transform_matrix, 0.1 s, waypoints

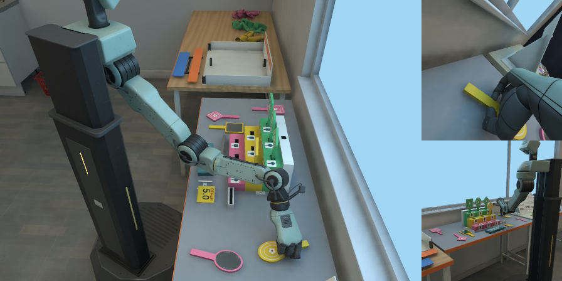R -3 -763 1, -3 -3 -100, -73 -68 4, 7, tips 23 37 128, 25 73 130, 8 52 84, -13 48 74. Base. Camera -670 -868 994, 66 41 -63, 52 -85 -1
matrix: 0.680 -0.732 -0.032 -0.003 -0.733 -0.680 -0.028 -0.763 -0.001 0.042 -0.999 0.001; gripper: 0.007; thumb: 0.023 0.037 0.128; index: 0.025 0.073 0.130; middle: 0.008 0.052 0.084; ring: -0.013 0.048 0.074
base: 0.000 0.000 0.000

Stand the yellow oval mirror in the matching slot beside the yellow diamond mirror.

matrix: 0.673 -0.739 -0.025 -0.003 -0.739 -0.673 -0.033 -0.763 0.008 0.041 -0.999 0.030; gripper: 0.000; thumb: 0.023 0.046 0.124; index: 0.026 0.062 0.125; middle: 0.008 0.052 0.077; ring: -0.013 0.050 0.069
